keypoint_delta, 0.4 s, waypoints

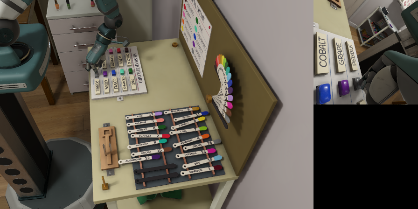R -253 798 903, -14 99 8, -63 -3 -78, 0, tips 21 44 80, 18 46 124, 6 44 75. Base. Camera 1633, 1 75 67, 100 -2 0

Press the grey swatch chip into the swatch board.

R500515500501501501501501501t500500500i499503501m500500500 B500500500
